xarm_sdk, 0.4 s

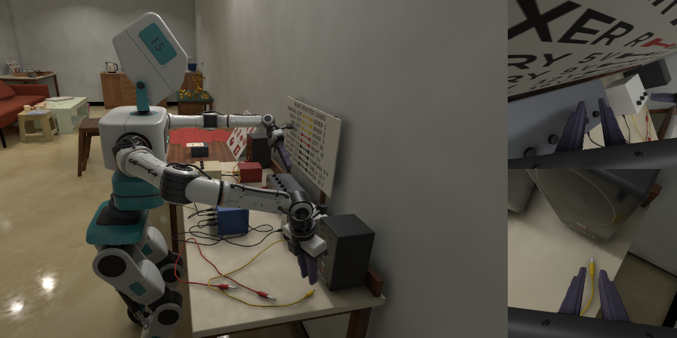R 563 -531 77, 24 10 -97, 37 -93 0, 23. L 679 81 188, 23 -73 -64, -15 -68 72, 23. Base. Camera 236 -1223 696, 19 91 -36, 98 -19 4
right.set_servo_cartesian([562.5, -530.5, 77.0, 180.0, -15.2, 21.7])
right.set_gripper_position(154)
left.set_servo_cartesian([679.2, 80.6, 187.7, 131.5, -15.2, 4.3])
left.set_gripper_position(153)
base.move(0.0, 0.0, 0.0)

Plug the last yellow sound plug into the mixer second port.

right.set_servo_cartesian([565.9, -530.0, 60.1, 180.0, -15.1, 26.7])
left.set_servo_cartesian([679.3, 80.8, 187.2, 131.7, -15.1, 4.3])
